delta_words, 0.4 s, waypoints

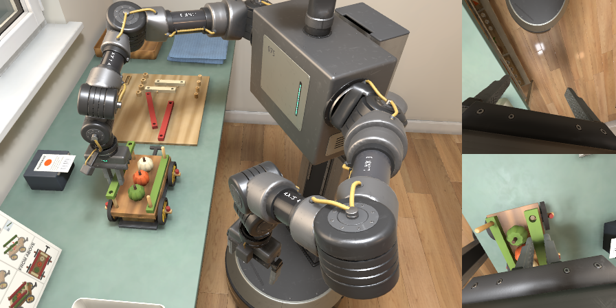R -338 844 712, -1 100 -1, -100 0 9, 21. L 47 822 437, 0 100 0, 76 0 -65, 110. Base. Camera 1761, 0 72 69, 100 0 0

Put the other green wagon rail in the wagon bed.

R down 32 away 1 close 21 L right 0
